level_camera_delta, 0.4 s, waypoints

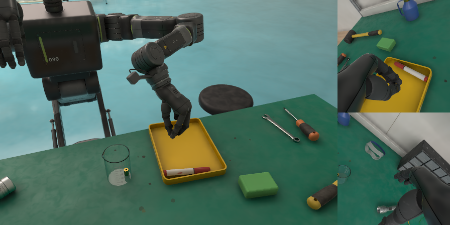R -327 225 556, 0 100 0, 34 0 -94, 96, tips 15 -12 123, 21 106 124, 4 106 125, -13 107 122, -28 104 102. L 18 482 587, -8 98 -16, -90 0 45, 0, tips 15 -42 124, 24 -50 126, 7 -51 126, -10 -40 63, -21 -39 57. Camera 588, 1 57 82, 100 -1 0

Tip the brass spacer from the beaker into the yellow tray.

R500500500500500500500 L484500498482509510592t500553499i502450500m500448501r500500502l500500502
